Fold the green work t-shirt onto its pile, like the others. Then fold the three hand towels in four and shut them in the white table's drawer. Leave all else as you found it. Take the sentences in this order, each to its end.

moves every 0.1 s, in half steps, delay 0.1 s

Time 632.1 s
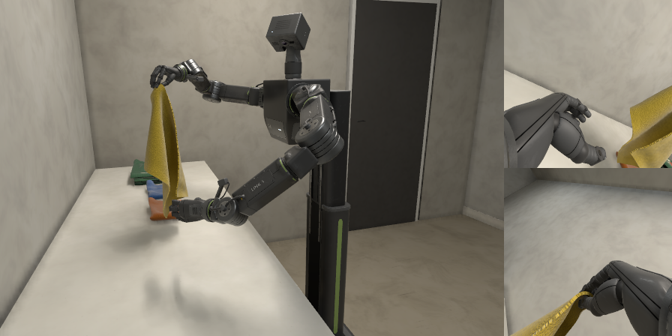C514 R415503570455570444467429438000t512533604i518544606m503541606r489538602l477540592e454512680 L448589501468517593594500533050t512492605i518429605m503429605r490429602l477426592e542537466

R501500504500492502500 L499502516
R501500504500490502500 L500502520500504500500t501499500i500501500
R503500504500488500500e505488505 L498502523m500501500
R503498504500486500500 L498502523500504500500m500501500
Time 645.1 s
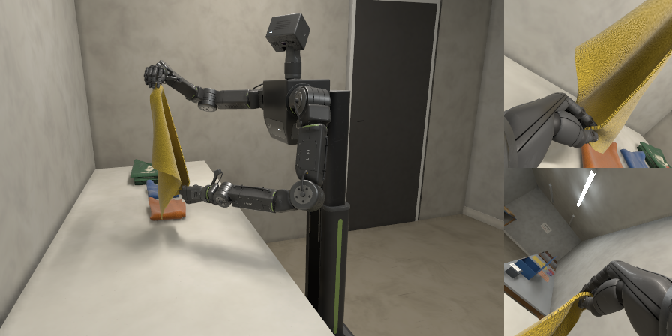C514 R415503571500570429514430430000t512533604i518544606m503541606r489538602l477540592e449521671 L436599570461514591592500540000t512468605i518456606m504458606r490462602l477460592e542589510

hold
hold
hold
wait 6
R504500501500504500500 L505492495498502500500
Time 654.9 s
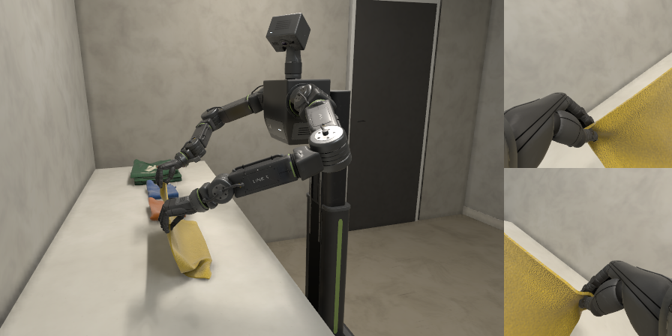C514 R411597575475591466416462461000t512534604i519543606m503541606r489538602l477540592e453544670 L440598477461589521592538512000t511468605i518457606m504458606r490462602l477460592e548544468

R462546491497502507500 L463546489
R464548491495500507500 L465548488497500507500
R468548492 L468548490
R470548494497500505500 L471550489499498506500
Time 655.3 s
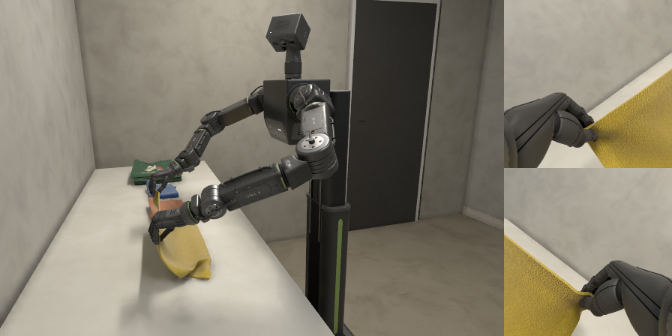C514 R403606572472589465417459462000t512534604i519544606m503541606r489538602l477540592e453549665 L432606475457588520590541512000t511468605i518457606m504458606r490462602l477460592e541550471

R475544495497502505500 L476546490499498506500
R477538494497502505500 L480540494
R483530497499500504500 L485532497499500504500
R489522498499500504500 L489524498
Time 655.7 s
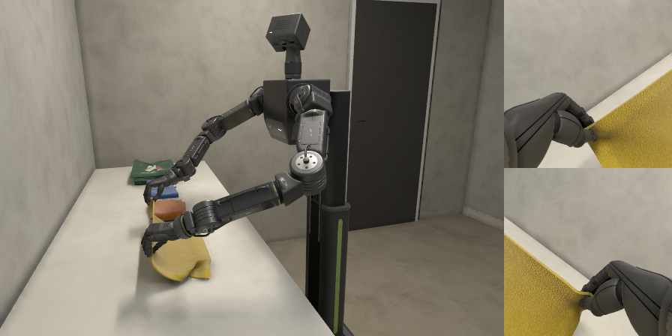C514 R398614571470588463418456463000t512534604i519544606m503541606r489538602l477540592e455555660 L427614473454587520589544512000t511468605i518457606m504458606r490462602l477460592e537562478

R494512501 L496514499498500502500
hold
hold
hold
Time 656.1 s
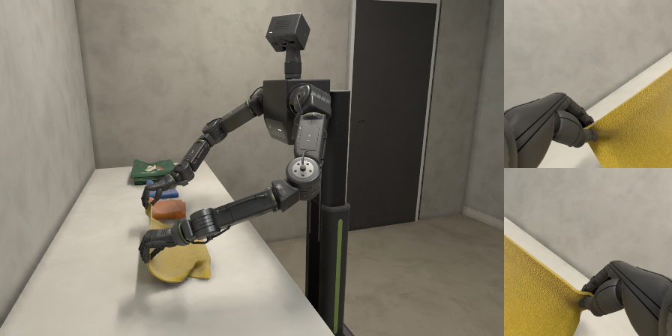C514 R396617570468587463419455463000t512534604i519544606m503541606r489538602l477540592e456558659 L426617473453586520588545512000t511468605i518457606m504458606r490462602l477460592e535567482

hold
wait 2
B503500500
B513500500
B526500500
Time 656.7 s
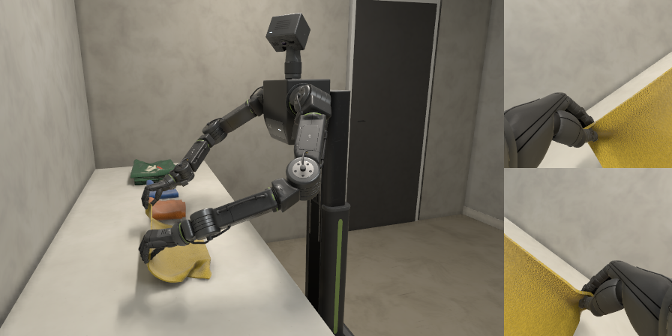C514 R396617570468587463419454463000t512534604i519544606m503541606r489538602l477540592e456558658 L426617472453586520588545512000t511468605i518457606m504458606r490462602l477460592e535567482

B537500500
B542501500
B542501501
B536500501
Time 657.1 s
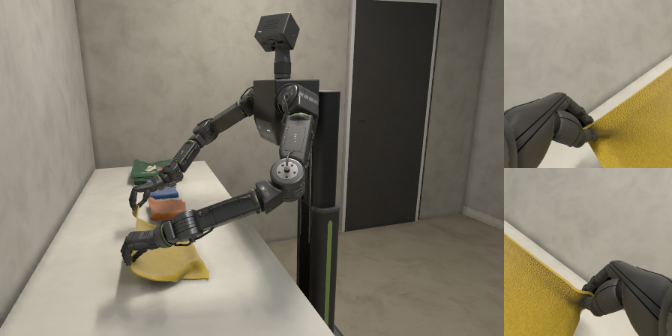C514 R383617566468587463419455463000t512534604i519544606m503541606r489538602l477540592e442558654 L412617468453586519588545512000t511468605i518457606m504458606r490462602l477460592e521567478

L511492504 B525500500
B511500500
hold
hold
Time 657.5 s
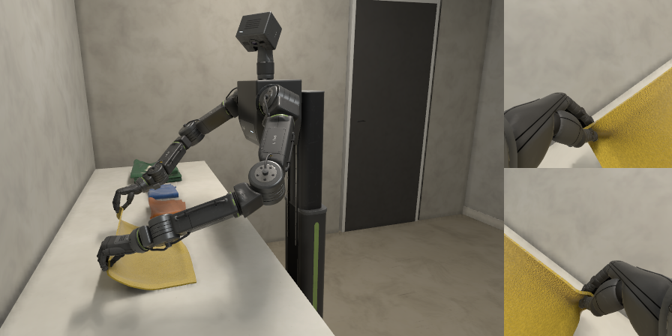C514 R371618563468587463419455463000t512534604i519544606m503541606r489538602l477540592e432558651 L401618465454586520589545512000t511468605i518457606m504458606r490462602l477460592e511566474

hold
hold
hold
hold
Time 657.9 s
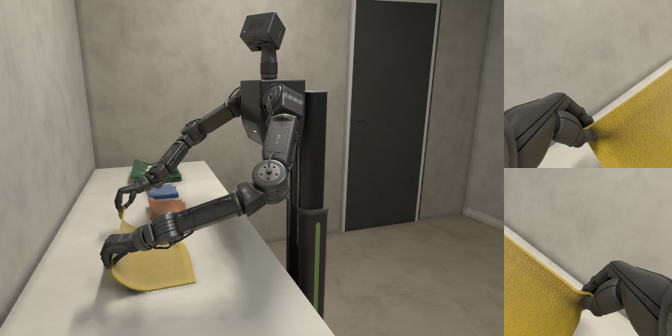C514 R373617563468587463419454463000t512534604i519544606m503541606r489538602l477540592e432558651 L403617465453586519588546512000t511468605i518457606m504458606r490462602l477460592e511567475

hold
hold
hold
L500498502
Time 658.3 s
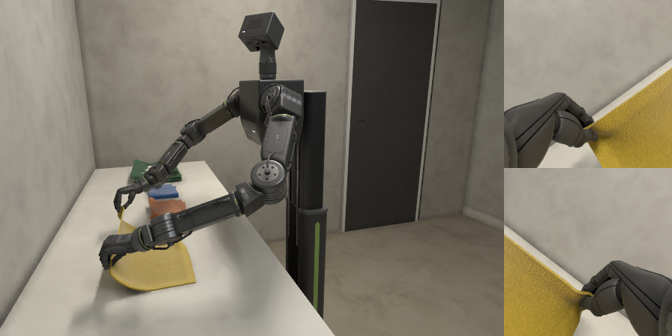C514 R372617563468587463419454463000t512534604i519544606m503541606r489538602l477540592e432558651 L402617465453586519588545512000t511468605i518457606m504458606r490462602l477460592e511567475

R502498502 L503498504
R509496504 L509496504
R520494506 L520492508
R531492510 L529490511
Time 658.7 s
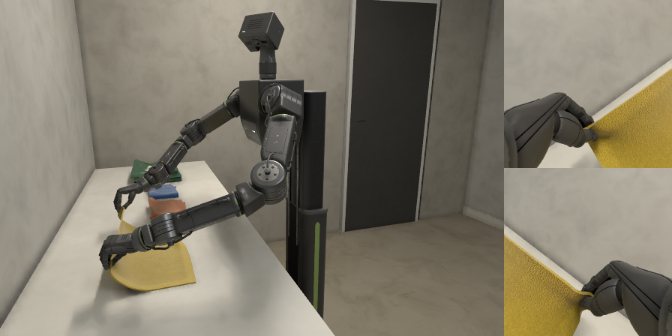C514 R373617563468587463419455463000t512534604i519544606m503541606r489538602l477540592e432558651 L402617465453586520588545512000t511468605i518457606m504458606r490462602l477460592e512566475

R539490513 L540490515
R548490515 L546490516
R554492516 L552490518
R559494519e512500530 L557490522
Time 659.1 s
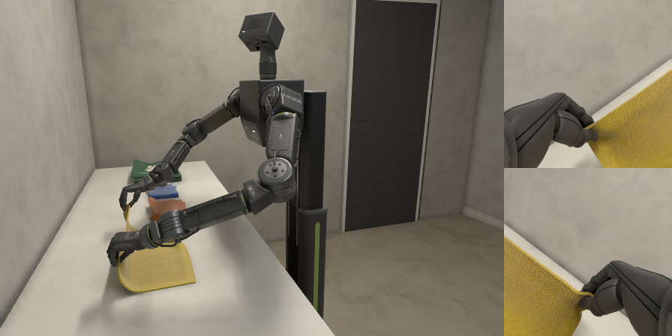C514 R378616564468587463419454463000t512534604i519544606m503541606r489538602l477540592e433558655 L408616467453586519588545512000t511468605i518457606m504458606r490462602l477460592e518564472

R561496519e512500528 L559494523
R561498519 L559496523
R561500519 L559498521
R561504519 L561502521
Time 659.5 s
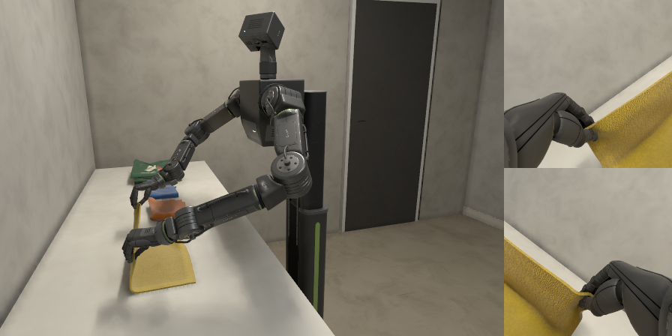C514 R388615567468587463419454463000t512534604i519544606m503541606r489538602l477540592e435558660 L417615470453586519588545512000t511468605i518457606m504458606r490462602l477460592e526559468

R561506519 L561506521
R561512521 L561510519
R559514519e518510519 L559514519
R557518520e518512517 L557518520
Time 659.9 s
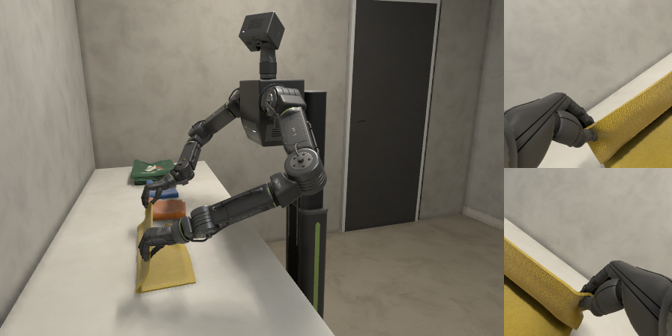C514 R398616570468587463419454463000t512534604i519544606m503541606r489538602l477540592e439560665 L427616473453586519588545512000t511468605i518457606m504458606r490462602l477460592e535558468

R554522518e517512515 L554522518
R552528516 L552526516e548538540
R548530515 L548530515e545540544
R541530512 L541532512e537540546
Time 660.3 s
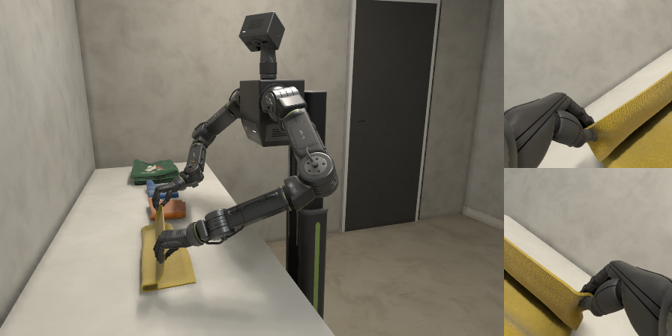C514 R407620573468587463419454463000t512534604i519544606m503541606r489538602l477540592e442562667 L436620476453586520588545512000t511468605i518457606m504458606r490462602l477460592e544562472

R533528512 L532530510e526534540
R524524510 L524524508e518526531
R516518507 L518516507e512518522
R509510504 Le506510511
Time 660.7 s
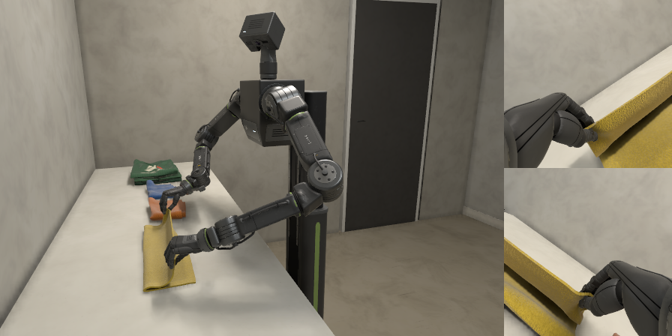C514 R413625574468587463419454463000t512534604i519544606m503541606r489538602l477540592e445565668 L442625477453586520588545512000t511468605i518457606m504458606r490462602l477460592e550568479

hold
L502500502
hold
hold
R502492502 L500492502
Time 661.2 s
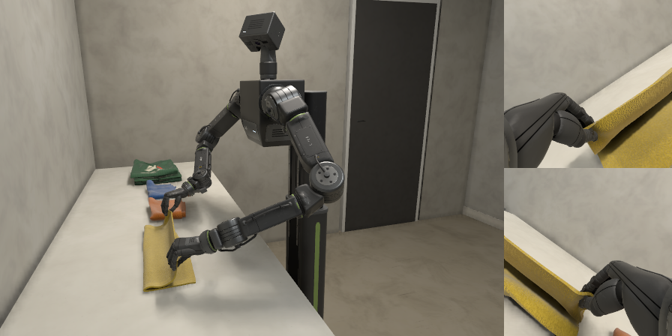C514 R414626575468587463419454463000t512534604i519544606m503541606r489538602l477540592e446566668 L443626478453586520588545512000t511468605i518457606m504458606r490462602l477460592e551569481

R502482502500500498500 L500482502
R500470502 L500470502502500498500
R500460502501500496500 L502460502
R500450502503500495500 L500448502501502496500
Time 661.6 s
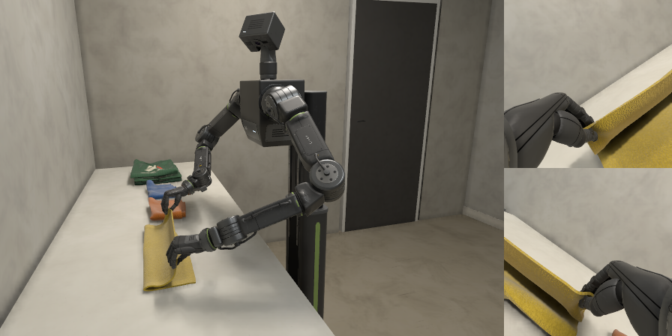C514 R414624575469587463419455463000t512534604i519544606m503541606r489538602l477540592e445565669 L443624478453586520588545512000t511468605i518457606m504458606r490462602l477460592e551567478

R502442502503500495500 L500440502501502496500
R502436502503498493500e482464512 L502434502501502494500
R502432502e480462512 L504432501501500494500
R503430504503500493500 L504430501501500494500
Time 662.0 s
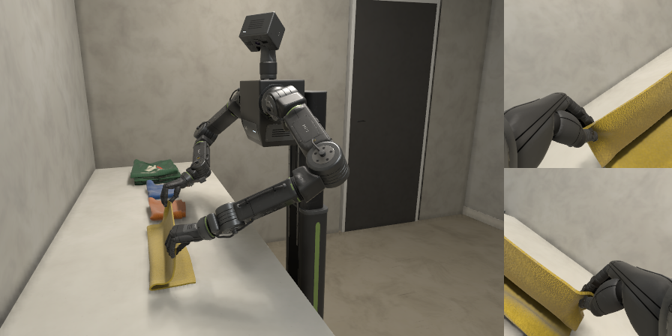C514 R414615575471589464417458462000t512534604i519544606m503541606r489538602l477540592e443561671 L443615478456587521590543512000t511468605i518457606m504458606r490462602l477460592e548551467

R505432503503500493500 L505432503501500494500
R505430503503500493500 L505430503502500491500
R505430503503500493500 L505430503
R507430503503500493500 L506430501500500492500
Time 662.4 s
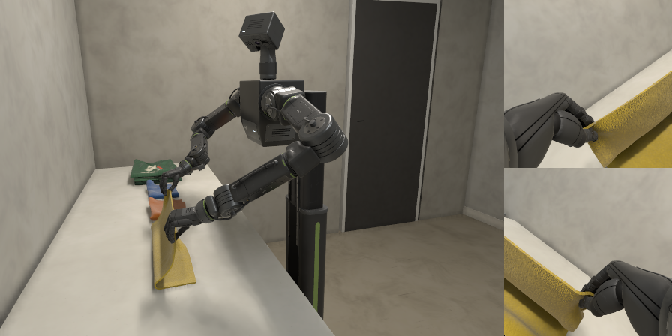C514 R414604575475590465416462461000t512534604i519543606m503541606r489538602l477540592e440555673 L443604478459589521591539512000t511468605i518457606m504458606r490462602l477460592e543533459

R507432503503500493500e480462504 L509432502500502492500
R507432503503500493500 L509430504500502492500
R509432504503500493500 L509430504502500491500e492414500
R511430504502500491500 L511430506502500491500e484404503
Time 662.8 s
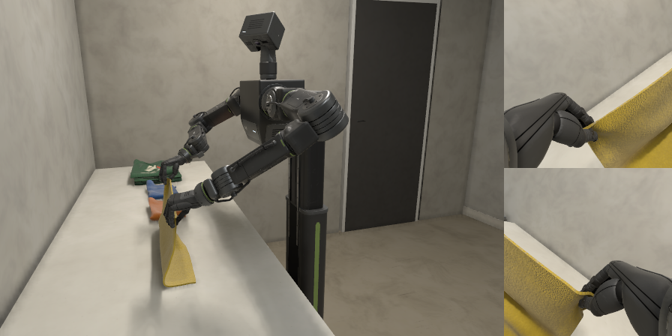C514 R415593575478592467415466461000t512534604i519543606m503541606r489538602l477540592e437549674 L444593478463591521593535512000t511468605i518457606m504458606r490462602l477460592e542520458

R511430506504500491500 L511432506502500491500
R509432504 L509432506500502492500
R509436504503498493500 L509434506501502494500
R509440504 L509440504501500494500
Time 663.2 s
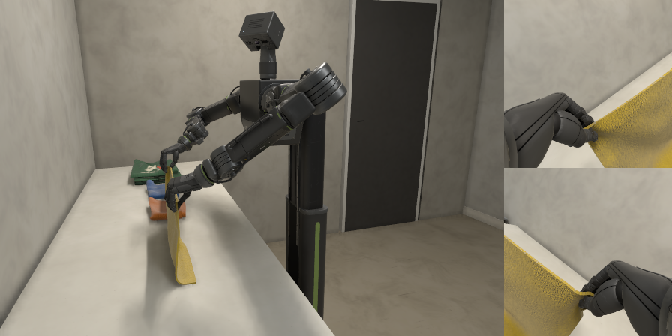C514 R417581576482593469413470460000t512534604i519543606m503541606r489538602l477540592e435543674 L446582478468592522595530513000t511468605i518457606m504458606r490462602l477460592e540504459

R511448504501500496500 L509446504e498438519
R509458504501500496500 L509458504e497450517
R507470503 L507468505500500498500
R503482504502500498500
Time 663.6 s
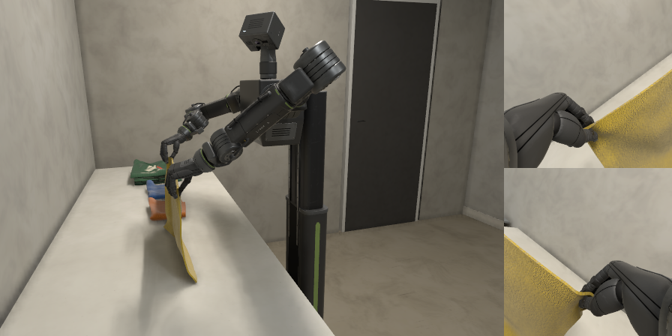C514 R418573576485594470412473460000t512534604i519543606m503541606r489538602l477540592e433538674 L447573479470593523595527513000t511468605i518457606m504458606r490462602l477460592e540493462

hold
R502496502 L502496502
hold
hold
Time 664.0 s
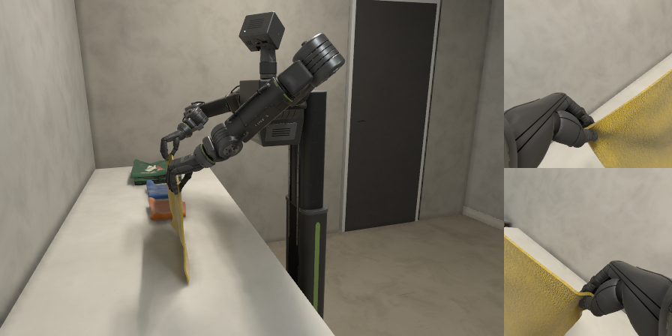C514 R418570576486594470412474460000t512534604i519543606m503541606r489538602l477540592e433537674 L447571479471593522596526513000t511468605i518457606m504458606r490462602l477460592e540490463

hold
L502498502
hold
hold
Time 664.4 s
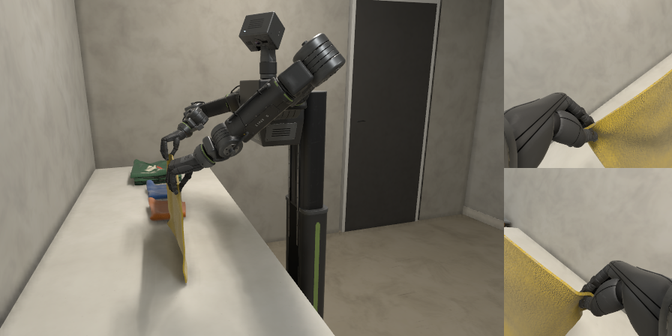C514 R419570576486595470412474459000t512534604i519543606m503541606r489538602l477540592e433537674 L447570479471593522596526513000t511468605i518457606m504458606r490462602l477460592e540490463

hold
hold
hold
hold
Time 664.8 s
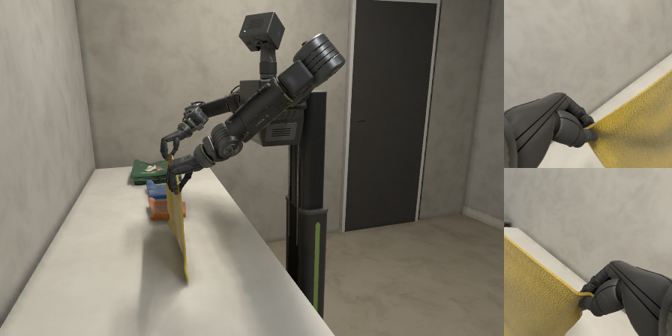C514 R419570576486595470412474459000t512534604i519543606m503541606r489538602l477540592e433537674 L447570479471593522596526513000t511468605i518457606m504458606r490462602l477460592e540490463

hold
hold
hold
hold
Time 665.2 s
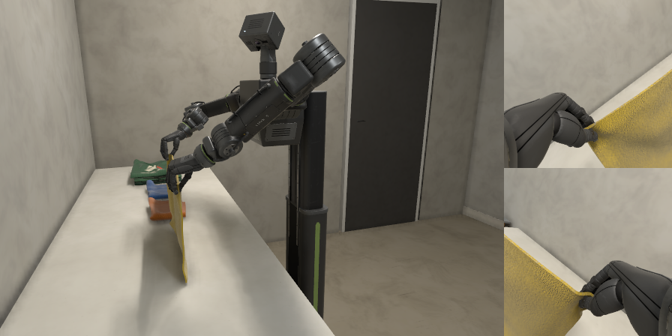C514 R419570576486595470412474459000t512534604i519543606m503541606r489538602l477540592e433537674 L447570479471593522596527513000t511468605i518457606m504458606r490462602l477460592e540490463

hold
hold
hold
hold
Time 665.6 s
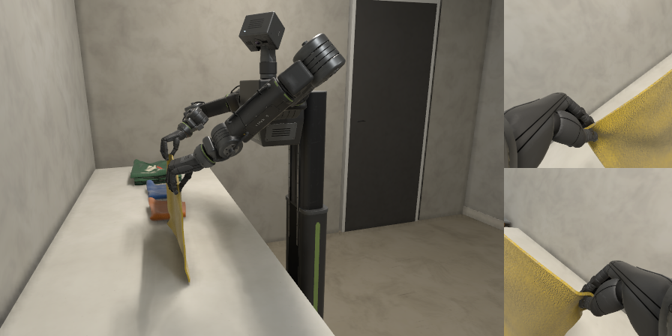C514 R419570576486595470412474459000t512534604i519543606m503541606r489538602l477540592e433537674 L447570479471593522596527513000t511468605i518457606m504458606r490462602l477460592e540490463

hold
hold
hold
hold
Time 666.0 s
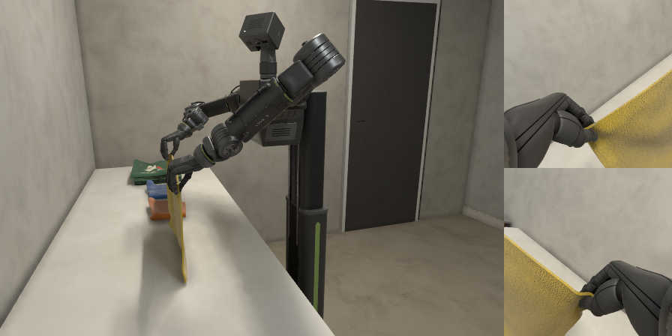C514 R419570576486595470412474459000t512534604i519543606m503541606r489538602l477540592e433537674 L447570479471593522596527513000t511468605i518457606m504458606r490462602l477460592e540490463

hold
hold
hold
hold
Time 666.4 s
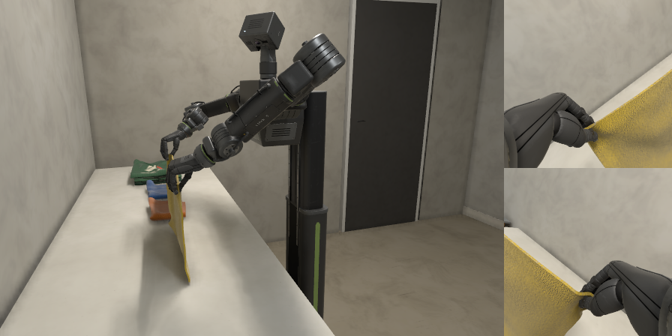C514 R419570576486595470412474459000t512534604i519543606m503541606r489538602l477540592e433537674 L447570479471593522596527513000t511468605i518457606m504458606r490462602l477460592e540490463

hold
hold
hold
hold
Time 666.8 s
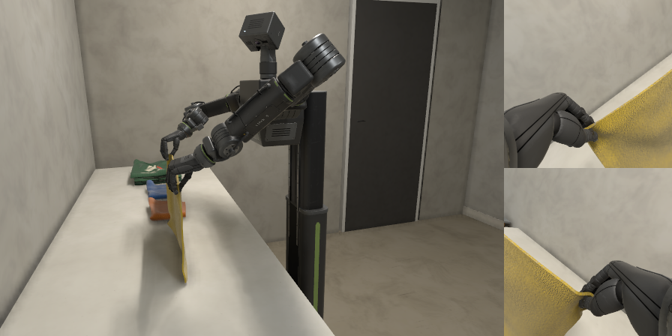C514 R419570576486595470412474459000t512534604i519543606m503541606r489538602l477540592e433537674 L447570479471593522596527513000t511468605i518457606m504458606r490462602l477460592e540490463

hold
hold
hold
R498502502 L498502500
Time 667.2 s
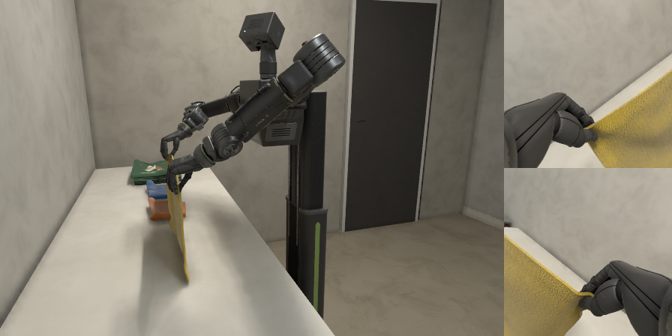C514 R419570576486595470412474459000t512534604i519543606m503541606r489538602l477540592e433537674 L447570479471593522596527513000t511468605i518457606m504458606r490462602l477460592e540490463

R494506501 L494504499
R485512499 L487510496
R479514496 L483514495
R472516493500502502500 L474516493e464510491
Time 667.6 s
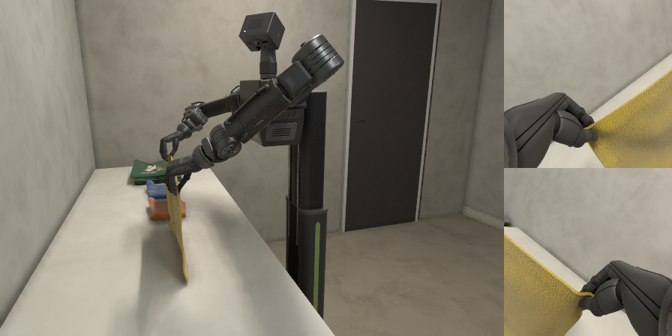C514 R418571576486595470412474460000t512534604i519543606m503541606r489538602l477540592e433537674 L446571479471593522596526513000t511468605i518457606m504458606r490462602l477460592e538491462

R468516492 L468516492e458510492
R462516491498500502500e494500491 L461514489e455514490
R457514490498500502500e494498491 L459512490e459520490
R455512490e494498491 L457510488500500502500e461522489
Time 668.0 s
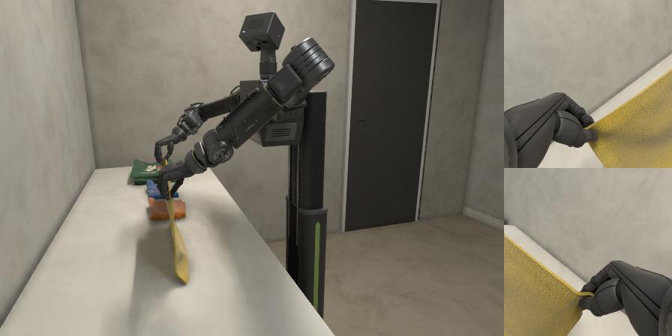C514 R412574574485595471412474460000t512534604i519543606m503541606r489538602l477540592e432539673 L441574477471593522596526513000t511468605i518457606m504458606r490462602l477460592e532492461

R457510488498500502500e494502489 L457510488
R459512490498500502500e493502487 L459514488499500504500
R459514490 L459516488
R459518490498500502500 L461518489
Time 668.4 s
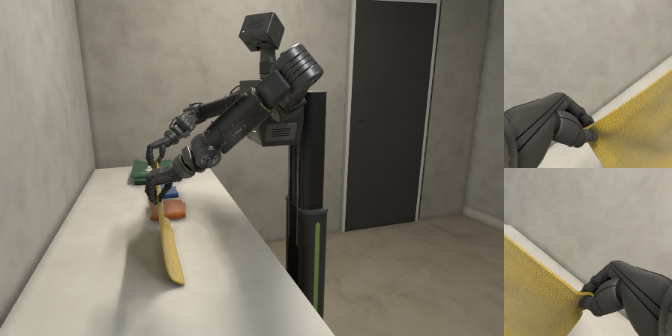C514 R405577572484594470413473460000t512534604i519543606m503541606r489538602l477540592e431538671 L433576475471593523595527513000t511468605i518457606m504458606r490462602l477460592e526496459

R462520491498500502500 L464518491
R466520492 L468518492498500502500
R472518493498500502500 L472516493
R479514496 L478512494
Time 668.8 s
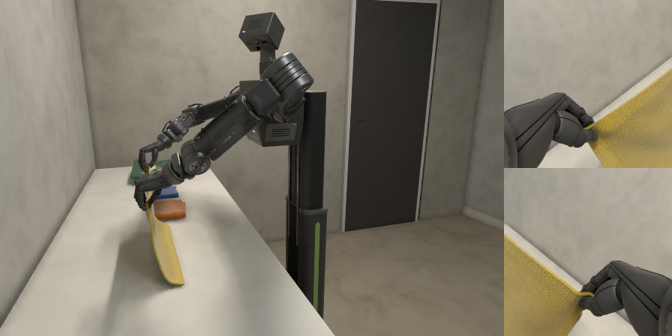C514 R398580570484594470413472460000t512534604i519543606m503541606r489538602l477540592e430540669 L427580473470593522595528512000t511468605i518457606m504458606r490462602l477460592e521501458

R485510497 L485508497500500502500
L494504499
hold
hold
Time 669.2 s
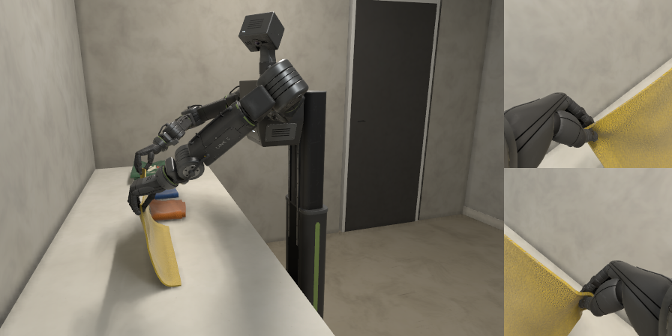C514 R394582569483594469413471460000t512534604i519543606m503541606r489538602l477540592e430541668 L423582472469592522595529512000t511468605i518457606m504458606r490462602l477460592e518504458

hold
hold
hold
hold
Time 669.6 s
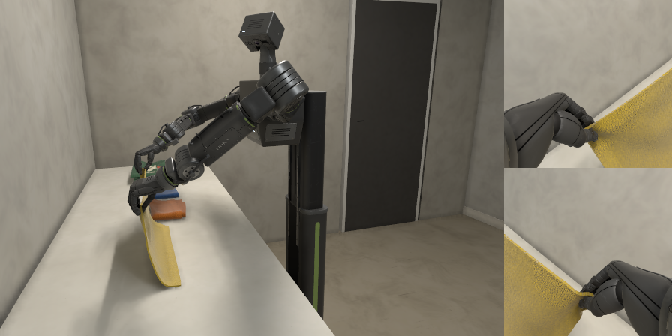C514 R394582569483594469413471460000t512534604i519543606m503541606r489538602l477540592e430541667 L423582472469592522595529512000t511468605i518457606m504458606r490462602l477460592e518504458

L501496504
hold
hold
hold
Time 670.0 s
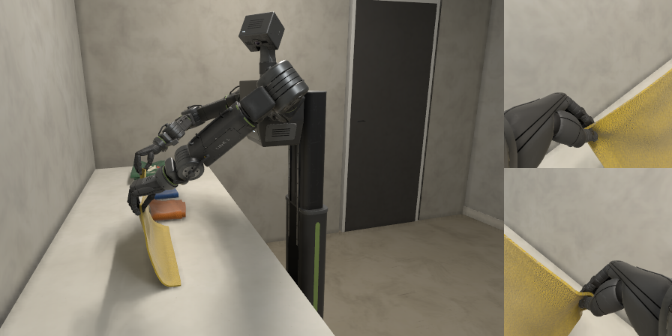C514 R394582569483594469413471460000t512534604i519543606m503541606r489538602l477540592e430541667 L423582472469592522595529512000t511468605i518457606m504458606r490462602l477460592e518504458

hold
hold
hold
hold
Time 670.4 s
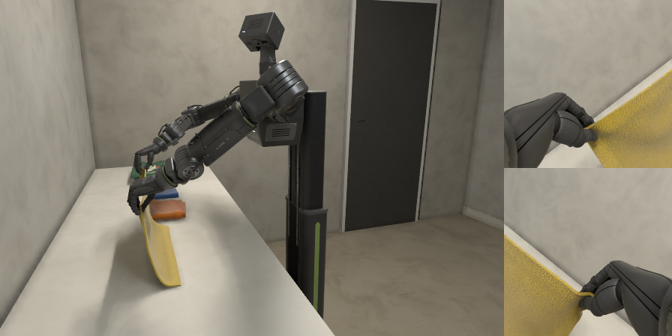C514 R394582569483594469413471460000t512534604i519543606m503541606r489538602l477540592e430541667 L423582472469592522595529512000t511468605i518457606m504458606r490462602l477460592e518504458

R505500503 L505498503 B501500500
R507500505 L509498504 B503500500
R511500506 L513498506 B505500500
R516498507 L518498507 B507500500
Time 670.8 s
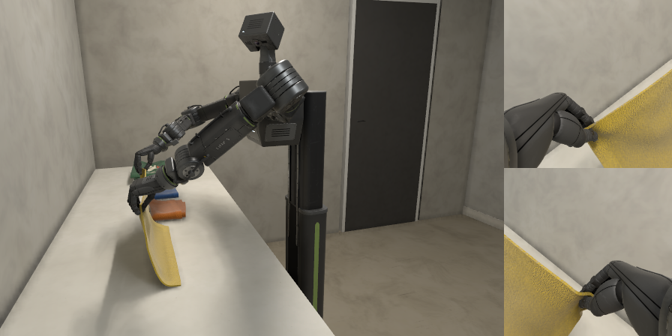C514 R394582569483594469413471460000t512534604i519543606m503541606r489538602l477540592e430541667 L423582472469592522595529512000t511468605i518457606m504458606r490462602l477460592e518504458

R522498508 L522498508 B510500500
R527498511 L528498509 B512500500
R531500512 L531498510 B513500500
R533500512 L535498512 B513500500
